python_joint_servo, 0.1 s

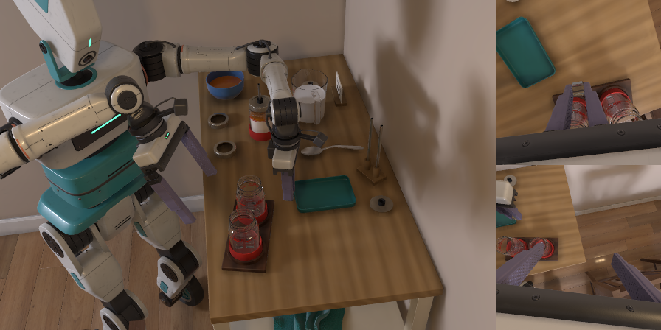R joints 127 26 -96 90 -73 80 -140, 518 -51 372, 38 18 -91, 43 -91 0, 128. L joints 89 39 -82 84 -92 98 -108, 531 227 155, 0 1 -100, 46 -89 0, 21. Torso joints 350. Base. Camera 1151 -548 1163, -52 53 -67, 76 64 -8
right.servo_j([2.213, 0.451, -1.681, 1.577, -1.273, 1.402, -2.437])
right.gripper.move(0.128)
left.servo_j([1.562, 0.677, -1.433, 1.458, -1.601, 1.704, -1.885])
left.gripper.move(0.021)
torso.move(0.350)
base.move(0.000, 0.000, 0.000)

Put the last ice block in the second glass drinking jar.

right.servo_j([2.214, 0.452, -1.681, 1.579, -1.273, 1.401, -2.437])
left.servo_j([1.592, 0.603, -1.411, 1.506, -1.564, 1.747, -1.705])
left.gripper.move(0.000)
